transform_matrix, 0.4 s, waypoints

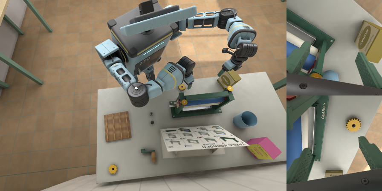R 387 65 1115, 14 15 -98, -99 12 -12, 82. L 498 299 1165, 0 1 -100, 15 99 1, 80. Base. Camera 577 -403 1962, -31 21 -93, 60 80 -2
right matrix: -0.096 -0.986 0.135 0.387 -0.982 0.116 0.150 0.065 -0.164 -0.118 -0.979 1.115; gripper: 0.082
left matrix: -0.988 0.154 0.002 0.498 0.154 0.988 0.009 0.299 -0.001 0.009 -1.000 1.165; gripper: 0.080
base: 0.000 0.000 0.000

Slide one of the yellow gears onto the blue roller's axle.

right matrix: 0.425 -0.891 0.162 0.372 -0.899 -0.394 0.192 0.081 -0.107 -0.227 -0.968 1.079
left matrix: -0.988 0.153 0.002 0.498 0.153 0.988 0.008 0.299 0.000 0.009 -1.000 1.165
